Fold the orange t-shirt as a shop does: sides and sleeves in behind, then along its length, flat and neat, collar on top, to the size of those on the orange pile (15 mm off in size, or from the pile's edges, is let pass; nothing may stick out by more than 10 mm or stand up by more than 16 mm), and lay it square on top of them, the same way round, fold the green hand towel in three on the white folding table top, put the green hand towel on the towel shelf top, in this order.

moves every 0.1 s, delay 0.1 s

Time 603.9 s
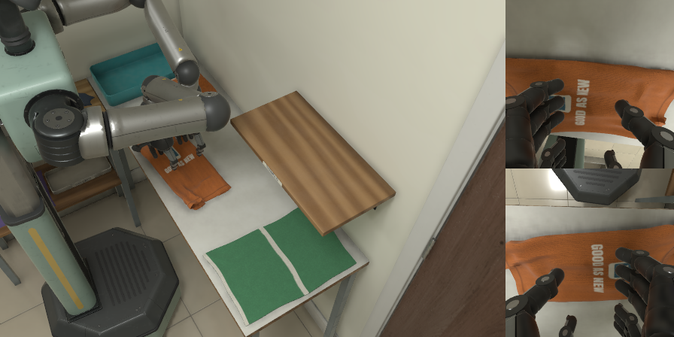C552 R433826511505600503440500580064t500459645i523540647m500540647r477540647e478723463 L453826526495600496560500420063t500541645i523460647m500460647r477460646e423712580

B473493510
B459488515
B451486519
B449485520
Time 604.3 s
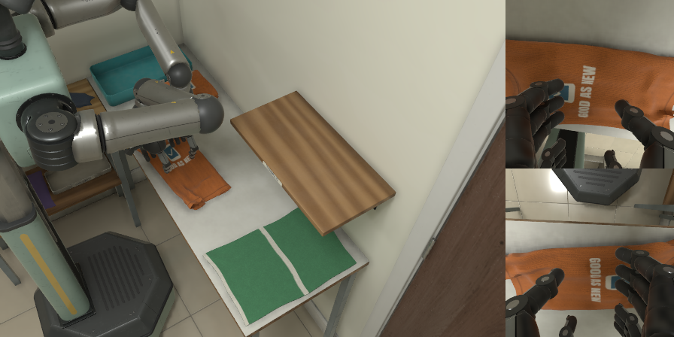C552 R425826507504600503438500578064t500459645i523540647m500540647r477540647e470723460 L444826523495600496563500422063t500541645i523460647m500460647r477460646e411711574

B451486519
B460489515
B474493510
B489497505
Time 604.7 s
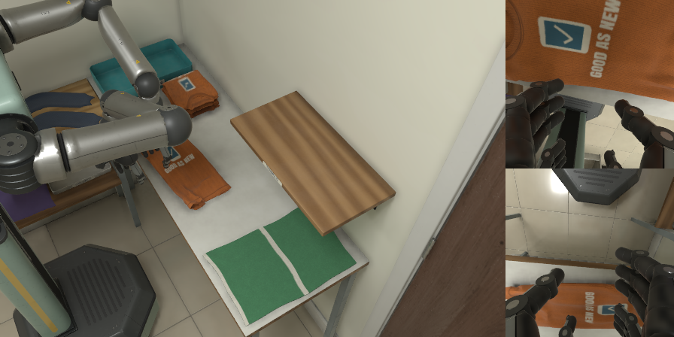C552 R406825495505600504433500575064t500459645i523540647m500540647r477540647e455723451 L424825511496600496567500426063t500541645i523460647m500460647r477460646e390712563

hold
hold
hold
hold
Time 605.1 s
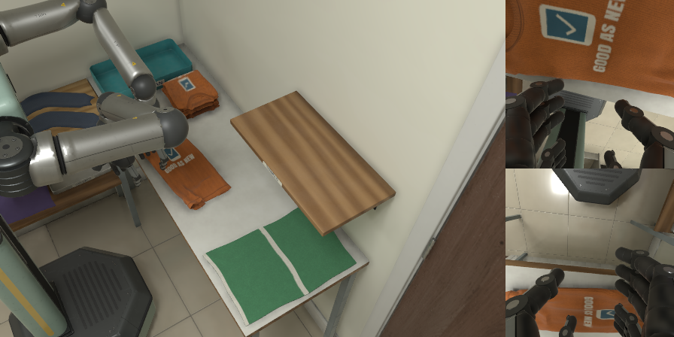C552 R405826494504600504433500574064t500459645i523540647m500540647r477540647e453723450 L423826511495600496567500426063t500541645i523460647m500460647r477460646e387712561

hold
hold
hold
hold
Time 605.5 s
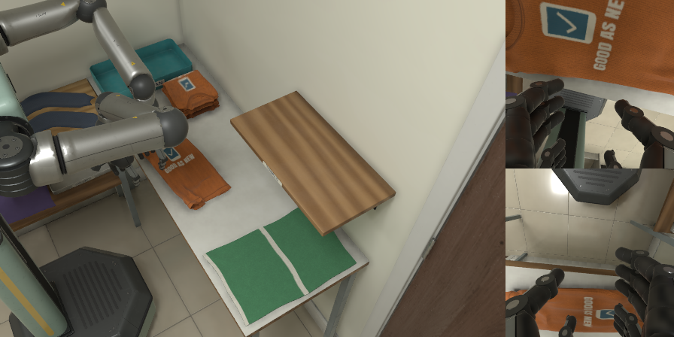C552 R404826494505600504433500574064t500459645i523540647m500540647r477540647e453723450 L422825511496600496567500426063t500541645i523460647m500460647r477460646e387711561

hold
R500497497500497499500t500498500i500502500m500502500r500502500 L500497503500497499500t500502500i500498500m500499500r500499500
R501494495500494498500t500495500i500505500m500505500r500505500 L502494506501494498500t500506500i500495500m500495500r500495500
R502493495501493498500t500492500i500509500m500508500r500508500 L503493508501492497500t500508500i500492500m500492500r500492500
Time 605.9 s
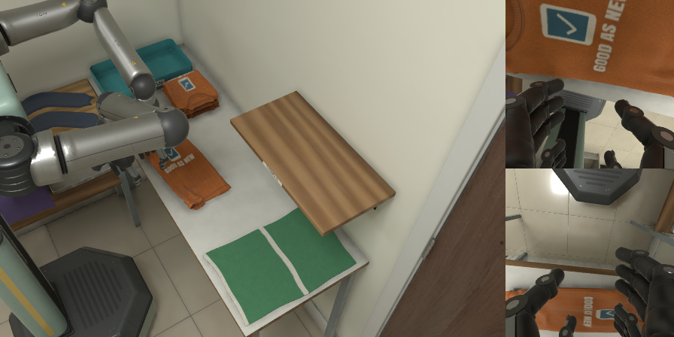C552 R404826494505600504433500574064t500459645i523540647m500540647r477540647e453722450 L423826511496600496568500426063t500541645i523460647m500460647r477460646e387711562

R502494494501492498500t500489500i500511500m500510500r500510500 L503494508501492497500t500507500
R503494493500491498500t500488500i500511500m500511500r500511500 L503494509501491497500
R504493493500490497500t500488500i500511500m500512500r500512500 L503493510502490497500
R504493494501489497500t500488500i500511500m500512500r500512500 L502493510502490497500
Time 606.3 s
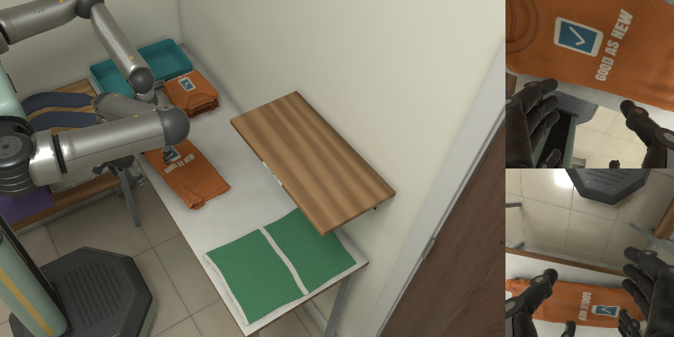C552 R406823491507600505423502564085t500448645i523551647m500551647r477551647e454720449 L425823515501600497577498436078t500549645i523453647m500453647r477453647e384710565

R504493493501489497500t500489500i500509500m500509500r500510500 L501494510502489497500
R505494492500488497500 L499494510502488496500
R505495492500488497500i500503499r500502499 L498495510502488496500
R506496493501488496500 L496496510502487496500
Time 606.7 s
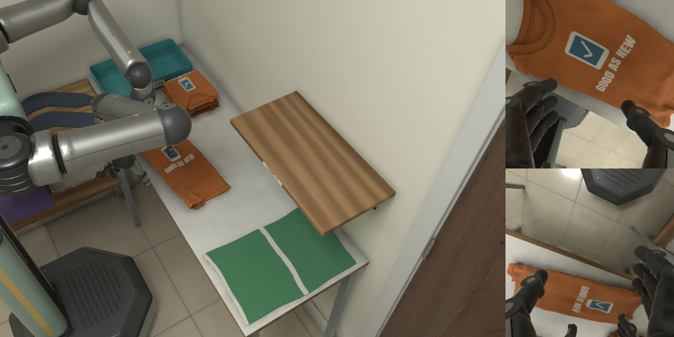C552 R408820488511599508413505550109t500436645i523563647m500563647r477563647e455717447 L426820520506600501587495450079t500549645i523452647m500452647r477452647e382709568

R506498493500487496500t500499500 L495498509502487495500
R507499493499487495500 L492499507501487494500
R508500494499488493500e500494503 L488500507500487494500
R510501496499488493500e499494503 L484501506500487493500
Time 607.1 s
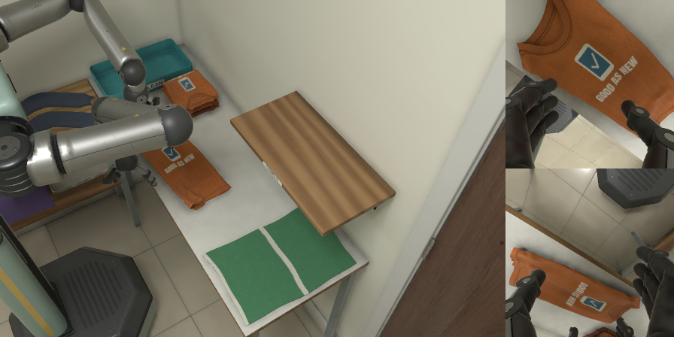C552 R412819486515598510406511532112t500434645i523564646m500563647r477564646e456715445 L424819524513599505594489468079t500549645i523452647m500452647r477452647e378710573

R512502498499487492500 L480502505501487492500
R514503498499487492500 L478502504501487493500
R514502498500487493500 L478502504501487493500
R516504498500487493500 L477503503501487493500
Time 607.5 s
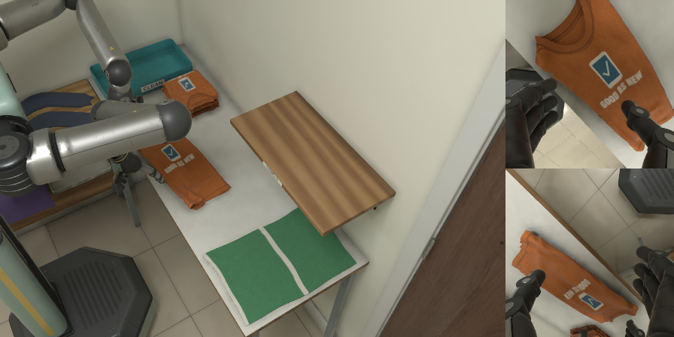C552 R417820485524596513403522513112t500434645i523564646m500563647r477564646e456713446 L417820527523597508597479487079t500549645i523452647m500452647r477452647e372712578

R517505499499487492500 L476504502501487493500e495506504
R516505499499488492500 L478504502501487493500e498506502
R515504498499488493500 L480504502501487493500e499510500
R515505497499488493500 L483504502501487493500
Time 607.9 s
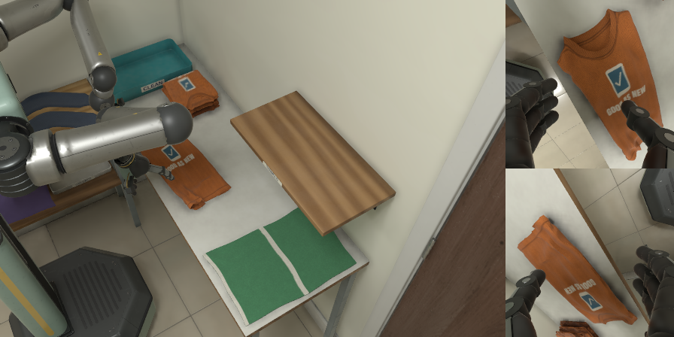C552 R424822484530594517405531496112t500434645i523564646m500563647r477564646e457713444 L408822529530594514595469504079t500549645i523452647m500452647r477452647e370715580

R514506496499488493500 L486505502501488493500
R512507495500489492500e505509489 L490505503501489492500
R511507494500490492500e504516484 L493506504501490492500
R510509493500492491500e503523484 L495508504501491491500
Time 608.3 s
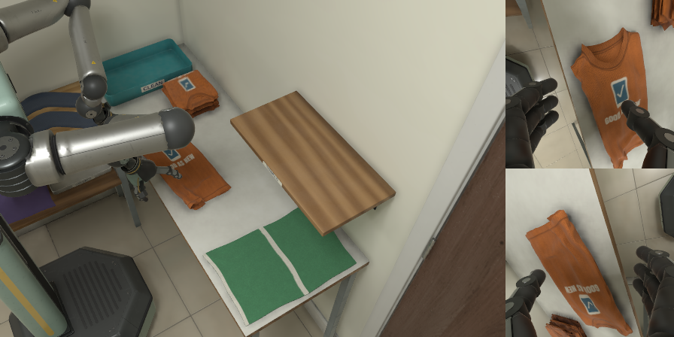C552 R431825483538590522412542477112t500434645i523564646m500563647r477564646e458715440 L402824530538590521588458523079t500549645i523452647m500452647r477452646e370720579

R510511493501493490500e503526483 L496510503501492491500
R508513492501493491500e501525480 L497512503501493491500
R508513492501493491500e502519480 L498512503501494491500
R507513492501494492500e500514482 L498513503501495492500
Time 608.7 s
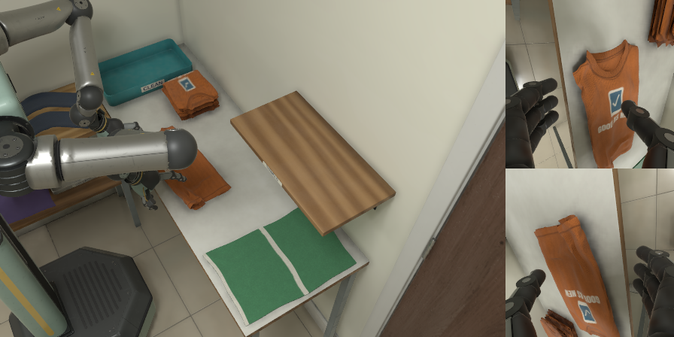C552 R436830480547584527422553468112t500434645i523564646m500563647r477564646e459725433 L401828532547584527578446533079t500549645i523452647m500452647r477452646e370728577

R506513492501495493500e500505489 L499512503501495493500
R505512494501495493500e500496504 L500511502501495493500
R505510494500496494500 L500510501501496494500
R502504497500498497500 L500505501500498496500
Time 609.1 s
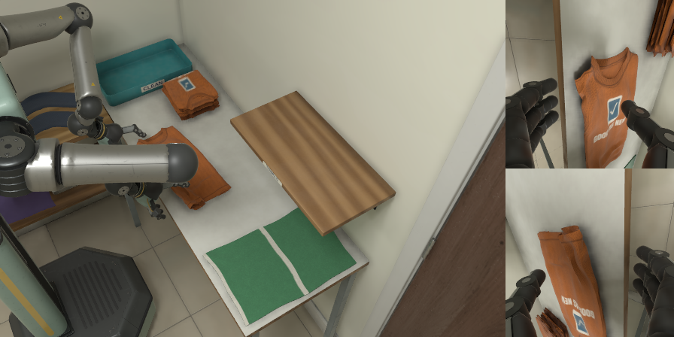C552 R440836477554578532432562462112t500434645i523564646m500563647r477564646e459729429 L401834534553578532568438538079t500549645i523452647m500452647r477452646e369735576

R500500499
L499498498500500500500
hold
L499499499
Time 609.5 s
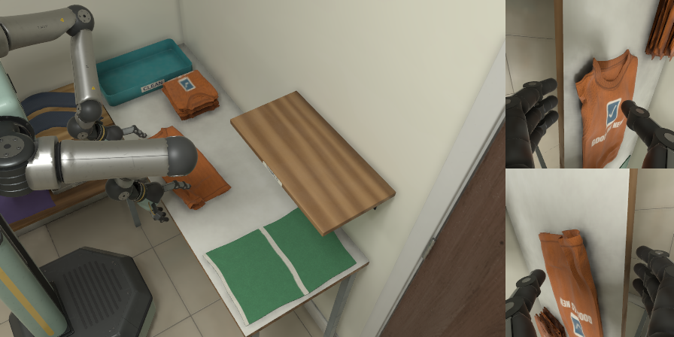C552 R441838476555577533434564461112t500434645i523564646m500563647r477564646e459728431 L401835534555577533566436539079t500549645i523452647m500452647r477452646e369736575

hold
hold
hold
hold
L499498498
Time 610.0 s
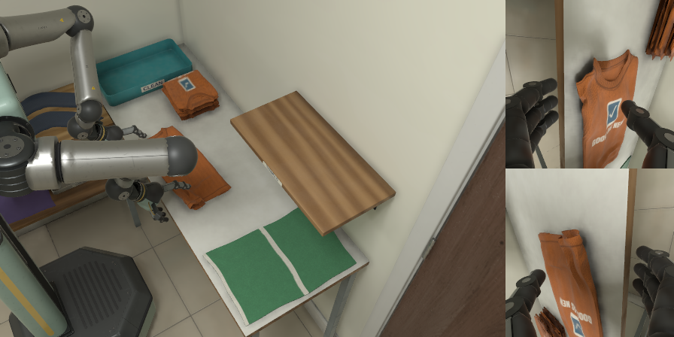C552 R441838476555577533434564461112t500434645i523564646m500563647r477564646e459728431 L401835534555577533566436539079t500549645i523452647m500452647r477452646e369736575

hold
hold
hold
R499502500 L499501499
R499504500 L499504499
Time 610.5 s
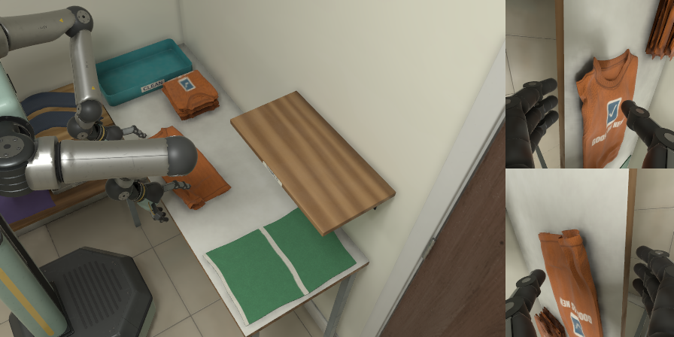C552 R441838476555577533434564461112t500434645i523564646m500563647r477564646e459728431 L401835534555577533566436539079t500549645i523452647m500452647r477452646e369736576

R499506500 L500506499
R499507500 L500506499
R499508499 L499507499
R499509500 L499508499
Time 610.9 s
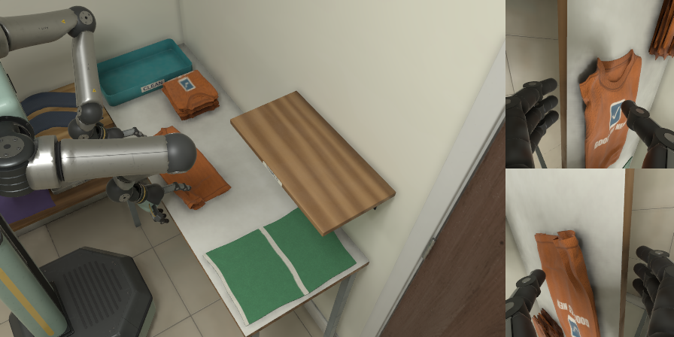C552 R441840476555577533434564461112t500434645i523564646m500563647r477564646e458728434 L401837534555577533566436539079t500549645i523452647m500452647r477452646e372735574

R499510500e498504503 L499508499
R499510500e501507492 L500509499
R499509499e502508488 L499509499
R499508499e502507489 L499508498
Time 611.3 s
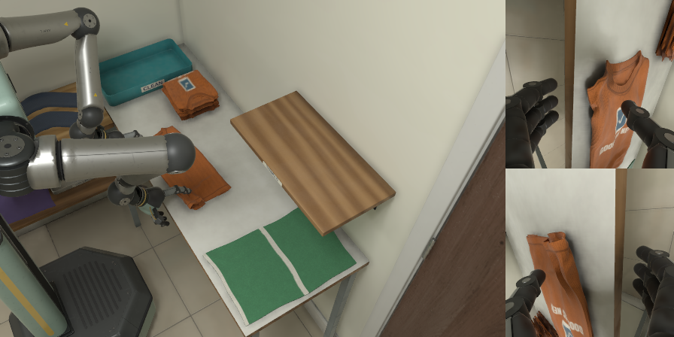C552 R441845476555577533434564461112t500434645i523564646m500563647r477564646e457730434 L401842534555577533566436539079t500549645i523452647m500452647r477452646e376734570

R498508500e501507491 L499507499
R499508500e500507492 L499507499
R499507500e500506494 L500506500
R500505499e500504496 L499505500
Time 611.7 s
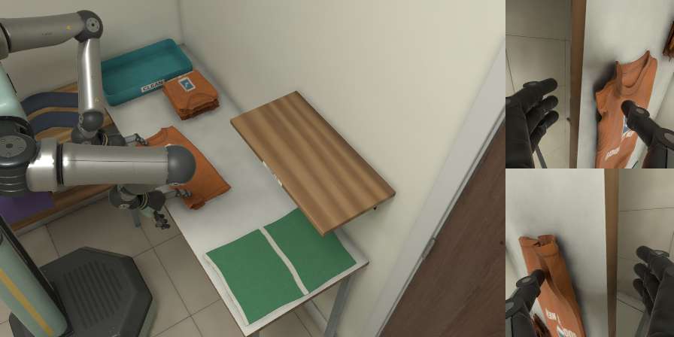C552 R441849476555577533434564461112t500434645i523564646m500563647r477564646e458735429 L401846534555577533566436539079t500549645i523452647m500452647r477452646e378734567

Re500501498 L499502499
R499500500
hold
hold
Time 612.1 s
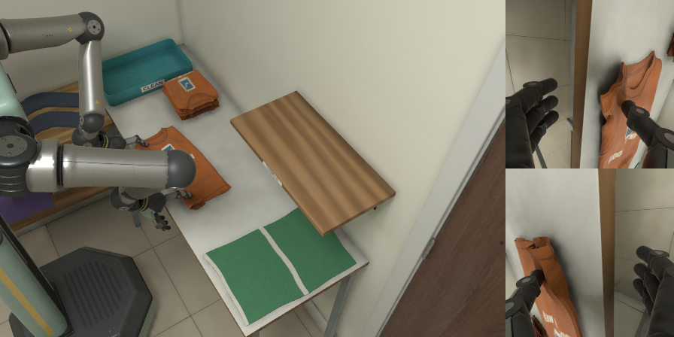C552 R441851476555577533434564461112t500434645i523564646m500563647r477564646e458736428 L401847534555577533566436539079t500549645i523452647m500452647r477452646e379735566

hold
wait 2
L499500500
R499500499
L500500499
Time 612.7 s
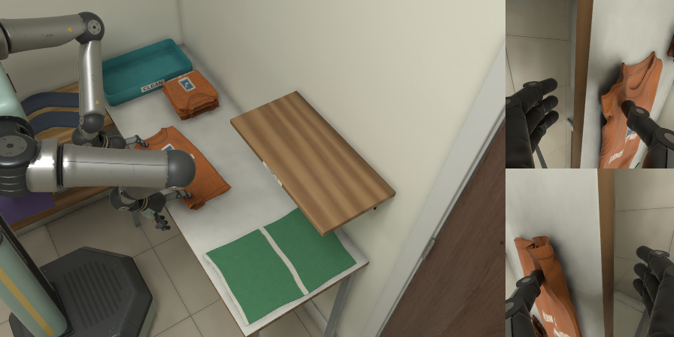C552 R441851476555577533434564461112t500434645i523564646m500563647r477564646e458736428 L401847534555577533566436539079t500549645i523452647m500452647r477452646e380735565

R500500500 L500501499
hold
R499500500
L499500499
R499500500 L499501499
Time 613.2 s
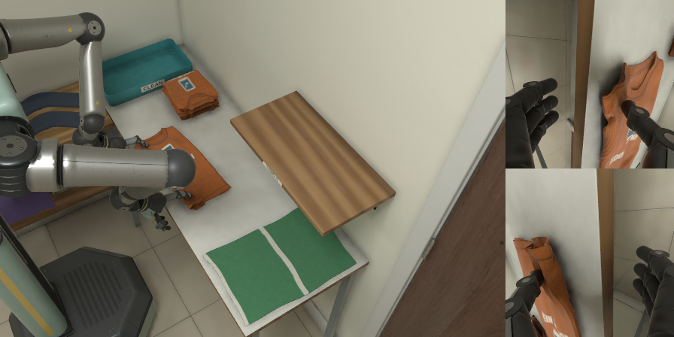C552 R441851476555577533434564461112t500434645i523564646m500563647r477564646e457736428 L401848534555577533566436539079t500549645i523452647m500452647r477452646e380735565

R499501500
L499500500
hold
hold
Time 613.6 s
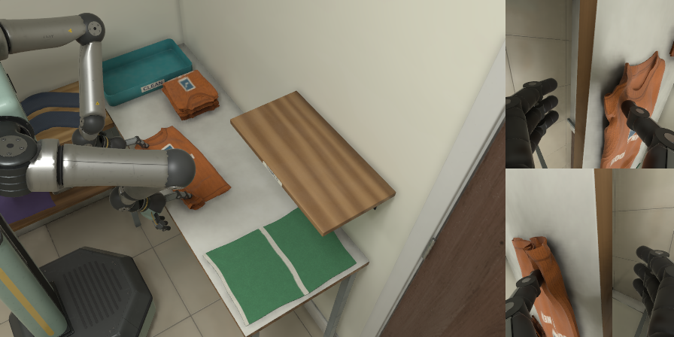C552 R441852476555577533434564461112t500434645i523564646m500563647r477564646e457736429 L401849534555577533566436539079t500549645i523452647m500452647r477452646e380735565

hold
R500501499 L500500500
R500503499 L500502500
R499503500 L499503500
R499502500500499500500 L499503500500500499500
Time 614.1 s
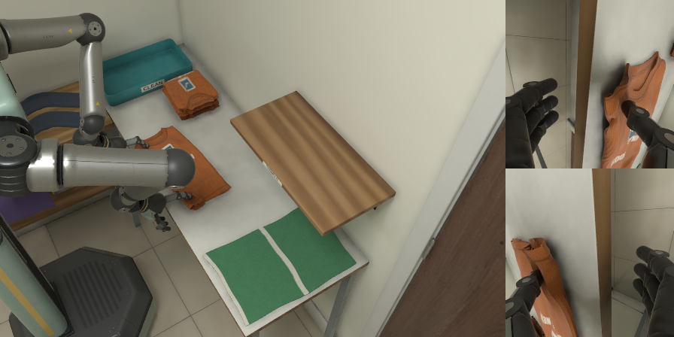C552 R441852476555577533434564461112t500434645i523564646m500563647r477564646e457736429 L401849534555577533566436539079t500549645i523452647m500452647r477452646e380735564

R499501500 L499503500
R500501499 L499503500
hold
L499501499
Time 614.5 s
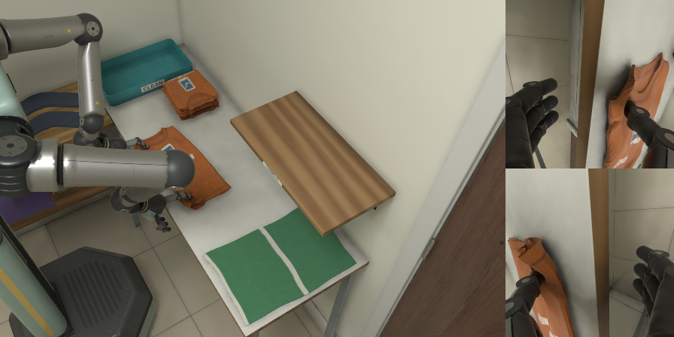C552 R441853476555577533434564460112t500434645i523564646m500563647r477564646e457737429 L401851534555576533565435539080t500550645i523452647m500452647r477452646e377737567

R499500500
hold
R499500500t500501499
R500500500 Lt500498501
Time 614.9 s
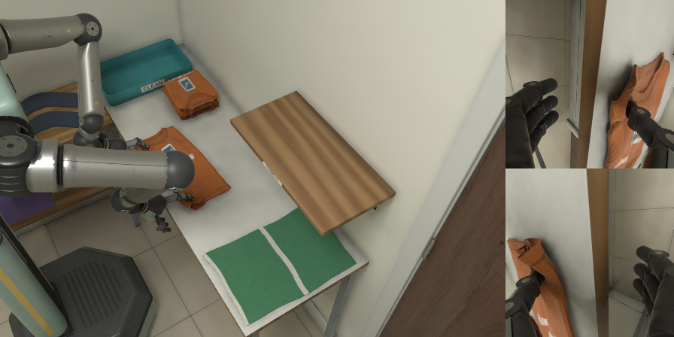C552 R441853476555577533434564460112t500434645i523564646m500563647r477564646e457737428 L401851534556576533565435539081t500551645i523452647m500452647r477452646e377737567

hold
hold
Rt500500501 Lt500497500
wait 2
R499500500 L500501500t500497500
R499501500
Lt500496500
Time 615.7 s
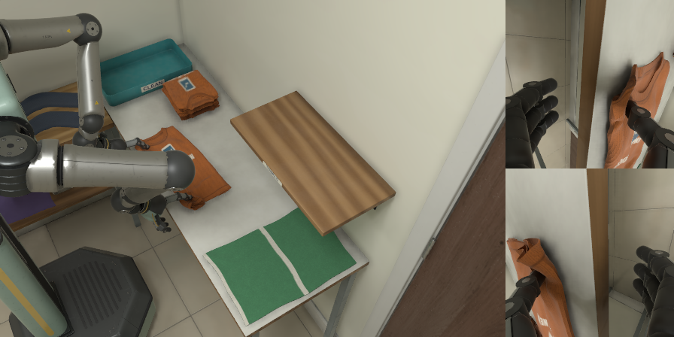C552 R441854476555577533434564460112t500434645i523564646m500563647r477564646e457738429 L401851534556576533565435539081t500551645i523452647m500452647r477452646e377737567

R500501499
hold
hold
R498500499 L498500499
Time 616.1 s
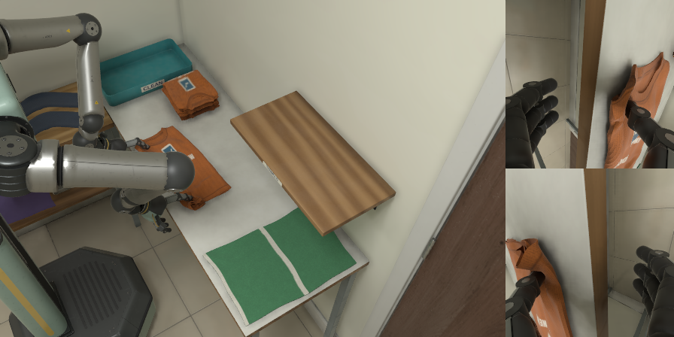C552 R441854476555577533434564460112t500434645i523564646m500563647r477564646e457738428 L401851534556576533565435539080t500550645i523452647m500452647r477452646e377737568

R496500498 L497500498
R495500497 L496501498
R494500496t500502499 L496501498
R494500496 L495500497
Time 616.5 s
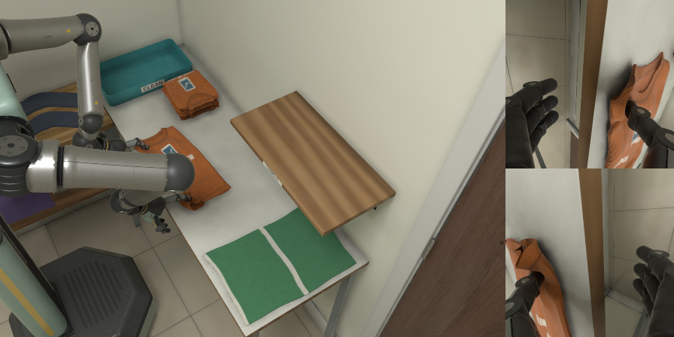C552 R440854476555577533434564460113t500433645i523564646m500563647r477564646e457739427 L401851534556576533565435539081t500550645i523452647m500452647r477452646e376738568

R494500496t500503500 L494500497t500495501
R493500496 L495501497
R493500496 L495501497
R492500495t500503501 L494500497t500494500
